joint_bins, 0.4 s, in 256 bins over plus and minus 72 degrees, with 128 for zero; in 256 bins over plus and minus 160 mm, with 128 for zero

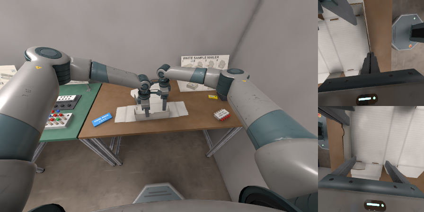R joints 83 18 -95 74 86 -81 -34, 690 -76 63, -2 0 -100, 100 2 -2, 113. L joints 97 16 -119 95 97 -63 -12, 588 43 60, -3 -1 -100, -100 -6 3, 3. Torso joints 800. Base. Head -4 47. Camera 133 -6 644, 67 -5 -74, -7 -100 0

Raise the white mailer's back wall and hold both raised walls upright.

128 114 129 84 133 126 102 225 128 128 128 128 128 128 128 0 128 128 128 128 128 128
